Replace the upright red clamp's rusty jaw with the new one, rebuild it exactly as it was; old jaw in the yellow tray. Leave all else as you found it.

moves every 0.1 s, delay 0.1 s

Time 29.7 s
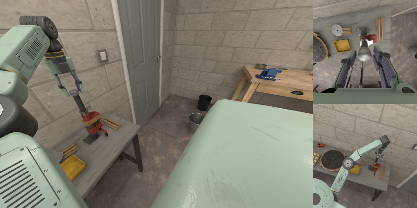C535 R398559365500600500576500565046e420536286

R500500500500509500460
R500500500500478500460
R501500500500455500500
R501499500500443500500
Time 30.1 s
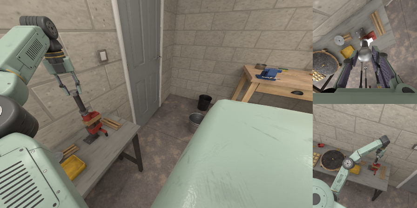C535 R398559365500600500575500566036e421535286

R501499501500441500500
R501499501500442500500
R501499501500440500500
R501499501500441500500
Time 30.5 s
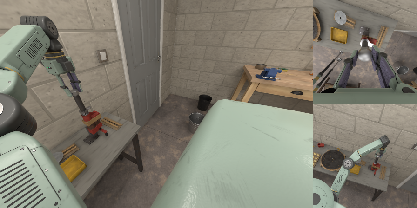C535 R398558364500600500502500600036e421534285

R501498501501442500500
R501498501501440500500
R500498501500442500500
R500498501500442500500
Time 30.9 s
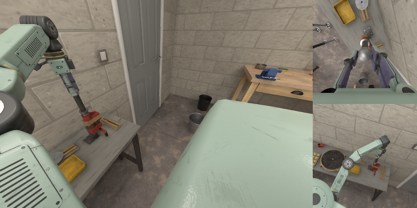C535 R398558364500600500434500575036e422533285

R500499501501445500500
R500499501501464500500
hold
hold
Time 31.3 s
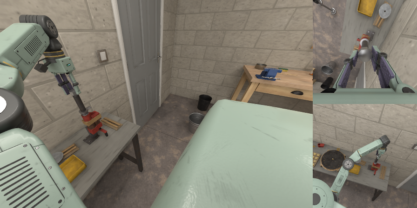C535 R398558365500600500401500512036e423531285

hold
hold
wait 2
R499500499
hold
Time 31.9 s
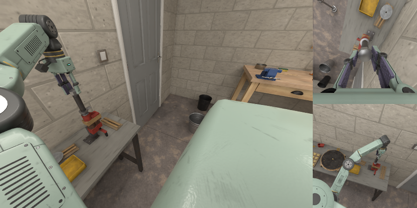C535 R398558365500600500401500512036e423531285

hold
hold
R501495500
R502492500
R507491498500503500500e501500499
